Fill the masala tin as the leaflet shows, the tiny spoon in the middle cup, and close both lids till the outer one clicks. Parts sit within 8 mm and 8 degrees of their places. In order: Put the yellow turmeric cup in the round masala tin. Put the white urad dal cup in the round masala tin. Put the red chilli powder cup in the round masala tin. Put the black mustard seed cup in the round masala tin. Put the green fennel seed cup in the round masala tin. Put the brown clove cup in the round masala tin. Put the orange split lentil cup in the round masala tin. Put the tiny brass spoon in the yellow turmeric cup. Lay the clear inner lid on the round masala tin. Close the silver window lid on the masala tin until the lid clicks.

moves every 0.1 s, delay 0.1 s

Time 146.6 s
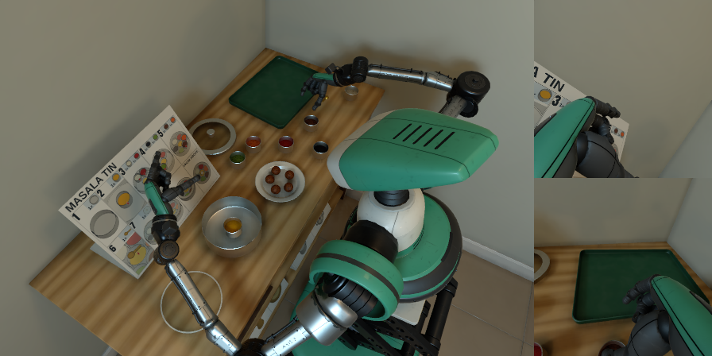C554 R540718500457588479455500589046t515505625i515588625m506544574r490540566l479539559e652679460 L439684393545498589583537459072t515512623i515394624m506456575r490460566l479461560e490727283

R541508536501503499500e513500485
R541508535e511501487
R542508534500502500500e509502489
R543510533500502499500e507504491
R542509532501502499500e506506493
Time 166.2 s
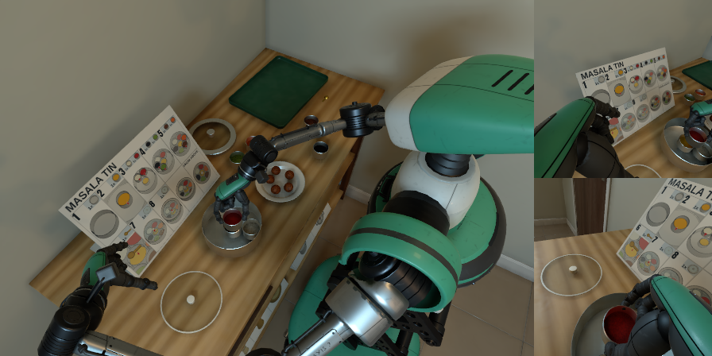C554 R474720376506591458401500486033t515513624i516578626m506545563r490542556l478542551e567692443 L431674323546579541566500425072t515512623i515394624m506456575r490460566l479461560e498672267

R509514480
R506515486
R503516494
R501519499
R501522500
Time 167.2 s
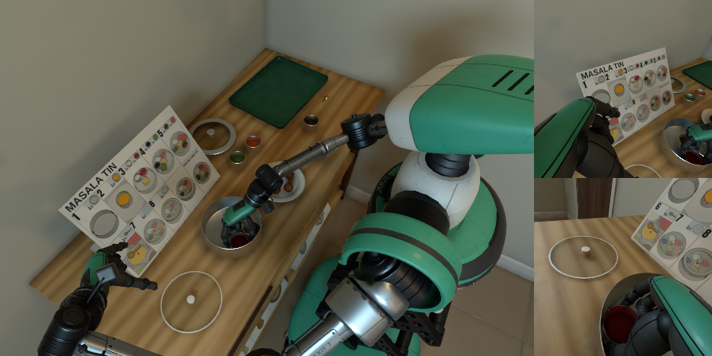C554 R477739368506591460401500486033t515513624i516577626m506545563r490542556l478542551e569698438 L431674322546579541566500425072t515512623i515394624m506456575r490460566l479461560e498672267

hold
Rt501508499i500492499
Rt499500500i500499500
Rt500499500i500501500
Rt500499500i500502500
Rt500498500i500502500
Rt500498500i500502500
R500494500 L505499505t500495501i500505501
R500483500t500501500i500502500m500499504r500500503l500499503 L512499514500500501500t500489502i500510502
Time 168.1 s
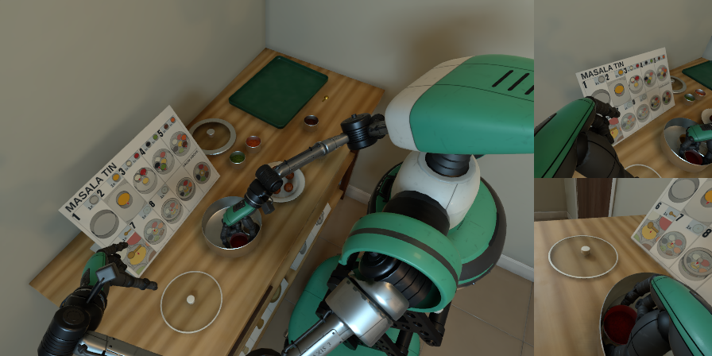C554 R477739368506591460401500486037t515510624i515581626m506545563r490542556l478542551e569698438 L431675322546579541566500425072t515512623i515394624m506456575r490460566l479461560e498672267

R502470505t500501500m500499506r500499504 L521498525t500489501i500512501
R506461513m500500506r500498508l501498506 L529498535499500501500t500488500i500512500
R510461525499500499500m500500506 L534498541498501501500t500494501i500507501m500500499r500500499l500500499
R515468536498500499500m500500506l500500503e515486530 L536499543499501502500t499500500i500501500r500500499
R517474543497499499500r500500502l500500502 L536500544499501502500t500498500i500501500r501500500
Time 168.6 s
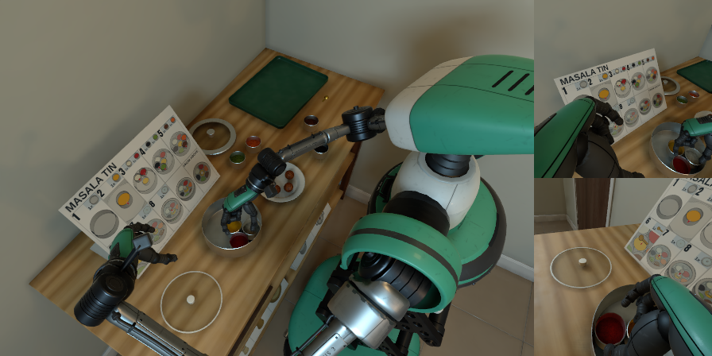C554 R480724373506591460401500487037t515511624i515582626m506544570r490540563l479539557e570694444 L443674336545580539566500425048t515497625i515411626m506456574r490460566l479461560e502676265

R517475545497499499500r500500502l500500502 L536501544t500489500i500511500m500500499r500500499
R518476545 L536502543499501501500t500501500i499500500m500500501r500500501l501500501
R518477545498500499500 L536503542t500502500i500499500m500500501
R518478545497500499500 L536504543499501501500t500503499i500495499
R518479546497500499500 L535506543499501502500
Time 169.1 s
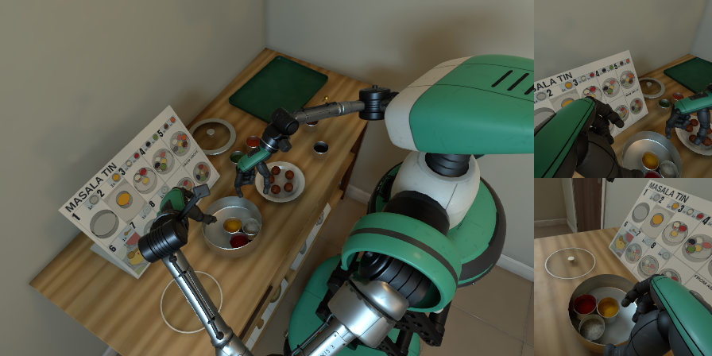C554 R489710396506590456401500486037t515511624i515582626m506544574r490540566l478540559e584687459 L463675359543583536565500424046t515495625i515413626m506456574r490460566l479461560e502680267

R517480548497500499500 L535508543
R517481548497499499500 L535510542499500501500
R517482547497499499500 L535511542499500502500
R518483547497500499500 L535512542499501502500
R517484548497500499500 L535514541499501502500
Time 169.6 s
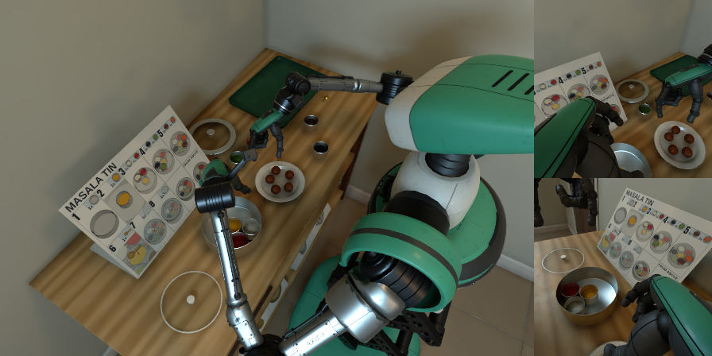C554 R499699421507587451401500486037t515511624i515582626m506544574r490540566l478540559e599681468 L482680382541585534564500423046t515495624i515412625m506456574r490460567l479461560e498684277

R517485549497500499500 L534516541
R517486549497500499500 L534517541499500502500
R517487549497500499500e516487506 L534519540
R517489549497500499500 L533520540499501502500
R517490550497500499500 L533522539499501502500
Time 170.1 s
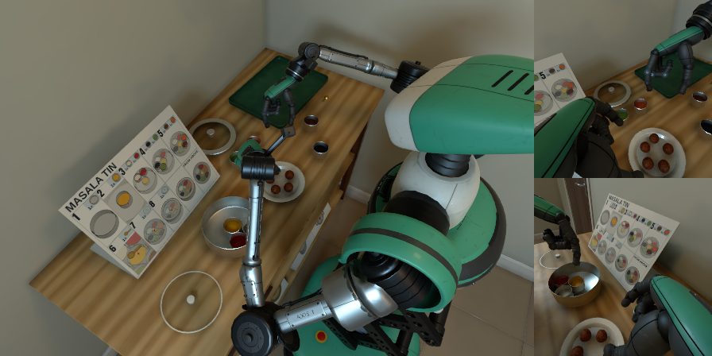C554 R509691446507584446401500486037t515511624i515582626m506544574r490540566l478540559e610675472 L501689404539587531563500422046t515495624i515412625m506456574r490460567l479461560e495691296

R517491550497500499500 L533523539499501502500
R517492550497500499500 L532524538
R516494549498500499500 L531525538499500502500
R515495548498500499500 L531526538499500502500
R513496542498499499500 L531526538499500502500
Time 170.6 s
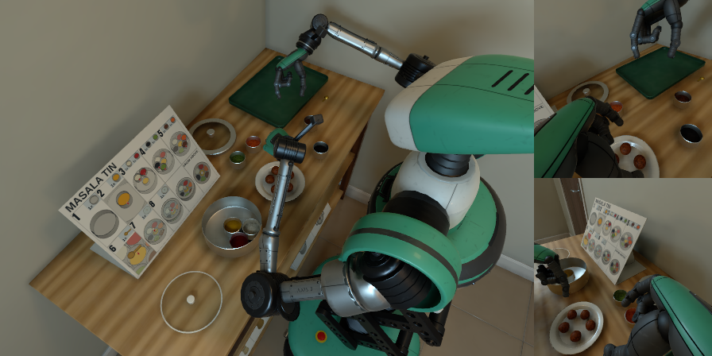C554 R519687473508581442401500487037t515511624i515582626m506544574r490540566l478540559e612671473 L518701425537588529562500421046t515495624i515412625m506456574r490460567l479461560e500698317

R511498532498499499500 L531528537499500502500
R507499519 L530529537499501502500
R503499508 L530529536e519503531
L530529535499500501500e520501530
L528528535499500502500e516495531
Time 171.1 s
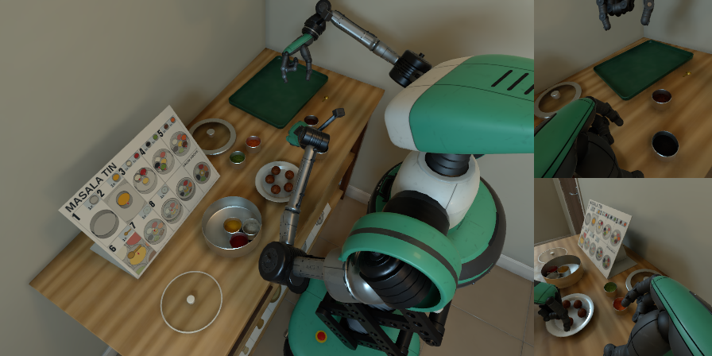C554 R524685488509579439401500486037t515511624i515582626m506544574r490540566l478540559e607669473 L535716445534590526560500420046t515495624i515412625m506456574r490460567l479461560e510701335

L524525531e508489528
L518520523500500501500e502486522
L510513514e501490514
Le500495505
L500501500
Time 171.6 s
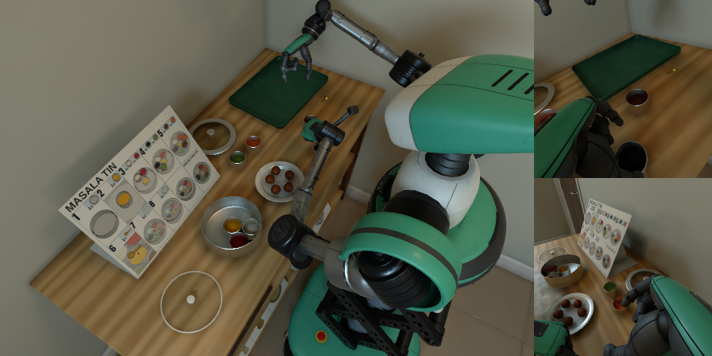C554 R524685488509579439401501486037t515511624i515582626m506544574r490540566l478540559e607669473 L547728459532591525560500420046t515495624i515412625m506456574r490460567l479461560e514696348

hold
hold
L500507499e496498499
L500515497499500500500e492494499
L499520497e492493499
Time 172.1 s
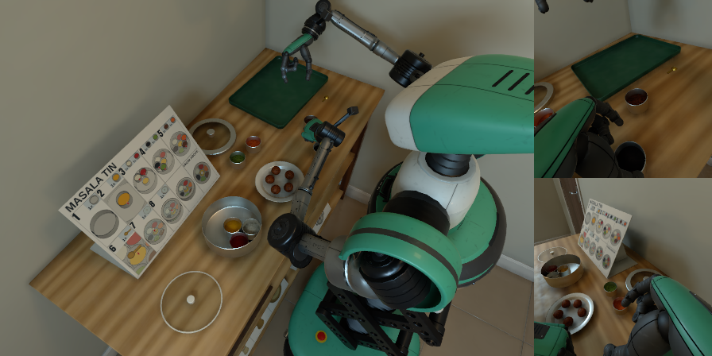C554 R524685487509579439401501486037t515511624i515582626m506544574r490540566l478540559e607669473 L548729459532591525560501420046t515495624i515412625m506456574r490460567l479461560e514695348

L499520498t500496500i500504500e494494500
L500519498t500494500i500506500e497498499
L500515499i500506500
L500508500t500495500i500506500
Lt500496500i500506500
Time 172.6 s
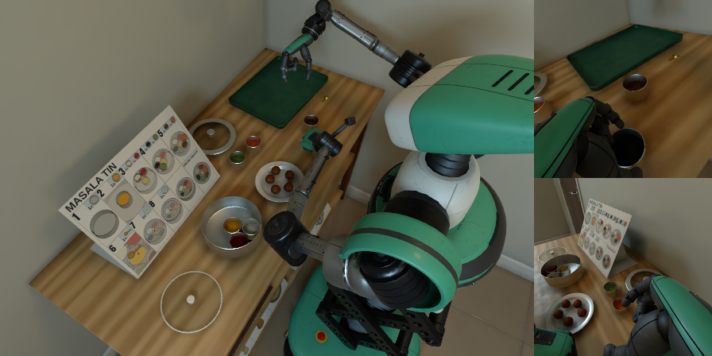C554 R524685487509579439401501486037t515511624i515582626m506544574r490540566l478540559e607669473 L547739458532591524560500420038t515490624i515417625m506456574r490460567l479461560e512694348

Li500505500
Lt500499500i500502500r500500499
Lt500493500i500507500m500500498r500500498l500499498
Lt501487499i501513499m500500497r500500497l500500497
L500498500t501486498i501514498m500500497r500500497
L500488499t501484498i502515498m500500497r500500497l501500497
L498477497500499500500i502516498m500500497r500500497e489489501
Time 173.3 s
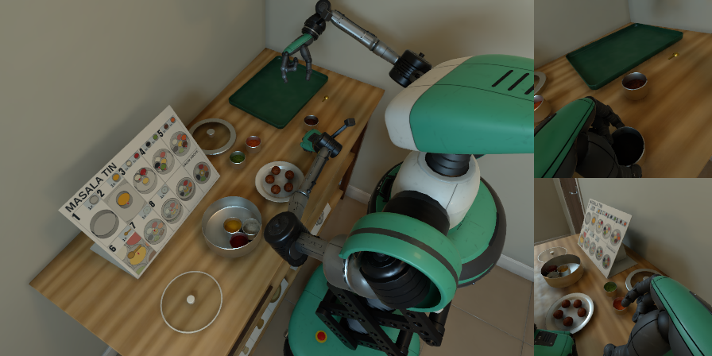C554 R524685487509579439401501486037t515511624i515582626m506544574r490540566l478540559e607669473 L547740458532591524560500420033t515487624i515422625m506456572r490460564l479461557e512694348

L489469488500497500500m500500497r500500497l501499498e481486493
L479466477500495500500m500500497r500500497l500500498e477489482
L471468469500493500500e476492473
L467474465500492500500m500500497r500499497l500500498e476494469
L465478464500492499500
